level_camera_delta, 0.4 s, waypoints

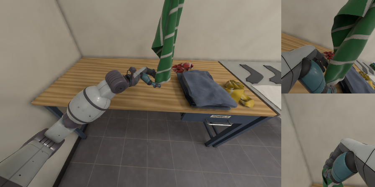R 141 -104 494, -85 45 27, 6 -43 90, 0, tips 20 48 153, 30 65 155, 6 59 154. L 102 343 451, 88 47 -1, -6 8 -99, 54, tips 21 -20 153, 30 -94 155, 6 -94 155. Base. Head 5 45. Camera 1325, 0 71 71, 100 0 0

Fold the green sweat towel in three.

R500500500t505529488i499478490m501492496 L500500500500500500487t500494500i500508500m500508500 B500500500
